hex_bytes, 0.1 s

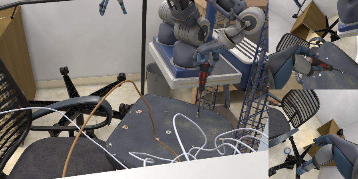R -89 337 1221, 0 100 0, -98 0 -18, 81, tips 13 -10 103, 18 89 104, 3 90 105, -11 90 102. L 241 424 856, -4 100 1, 90 4 -44, 21, tips 13 -20 104, 20 -52 105, 6 -55 105, -8 -36 47. Camera 1289, 0 51 86, 100 -1 0

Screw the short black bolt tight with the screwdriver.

8018008008008008000008008008008008008008008008008008008008078077FB80B82BAC5EF0800800800800800800800800800800800800
